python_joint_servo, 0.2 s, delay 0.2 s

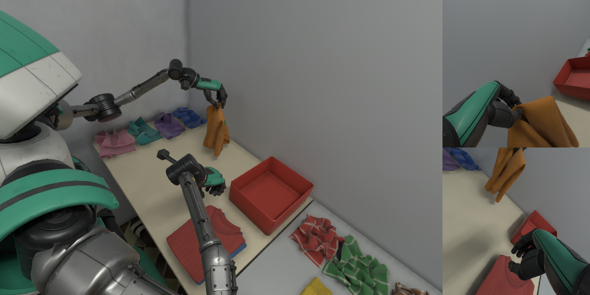R joints 80 73 -78 144 50 -74 65, 402 -161 147, 0 0 -100, 99 16 0, 15, tips 15 32 124, 21 62 125, 4 62 125, -12 63 122, -28 64 109. L joints 69 29 -39 92 50 -66 11, 655 74 283, 31 -19 -93, -80 47 -36, 0, tips 16 -43 123, 22 -58 126, 4 -57 126, -12 -51 121, -28 -53 109. Torso joints 229. Base. Camera 110 -499 707, 55 54 -63, 74 -67 8
right.servo_j([1.402, 1.271, -1.353, 2.505, 0.874, -1.290, 1.137])
right.gripper.move(0.015)
right.move_thumb(0.015, 0.032, 0.124)
right.move_index(0.021, 0.062, 0.125)
right.move_middle(0.004, 0.062, 0.125)
right.move_ring(-0.012, 0.063, 0.122)
right.move_little(-0.028, 0.064, 0.109)
left.servo_j([1.212, 0.506, -0.685, 1.606, 0.874, -1.147, 0.200])
left.gripper.move(0.000)
left.move_thumb(0.016, -0.043, 0.123)
left.move_index(0.022, -0.058, 0.126)
left.move_middle(0.004, -0.057, 0.126)
left.move_ring(-0.012, -0.051, 0.121)
left.move_little(-0.028, -0.053, 0.109)
torso.move(0.229)
base.move(0.000, 0.000, 0.000)

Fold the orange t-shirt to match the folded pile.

right.move_little(-0.027, 0.064, 0.109)
left.servo_j([1.247, 0.382, -0.772, 1.529, 0.481, -1.196, 0.555])
left.gripper.move(0.001)
left.move_thumb(0.018, -0.057, 0.117)
left.move_index(0.020, -0.044, 0.121)
left.move_middle(0.004, -0.051, 0.123)
